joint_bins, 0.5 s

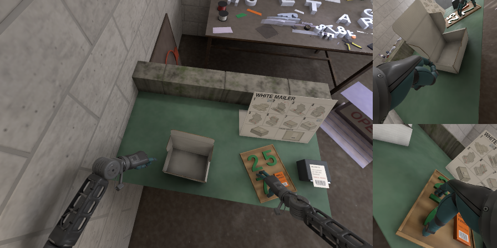R joints -39 54 -18 89 -41 -4 88, 229 -434 880, 0 -1 -100, 98 18 0, 96, tips 15 -11 123, 24 105 124, 6 106 125, -10 40 66. L joints -11 33 -19 108 48 -57 -43, 374 196 1009, 0 6 -100, -49 87 5, 0, tips 33 -78 95, 28 -109 122, 5 -40 64, -10 -38 59. Torso joints 670. Base. Head -5 66. Camera 219 -5 1811, 41 -4 -91, -9 -100 0

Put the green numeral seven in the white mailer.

127 128 129 128 128 128 128 193 128 134 129 128 122 129 128 121 128 128 128 128 128 128 128 128 128 128 128 0 128 128 128 128 128 128 128 128 128 128 128 128 128 128 128 128 128 128
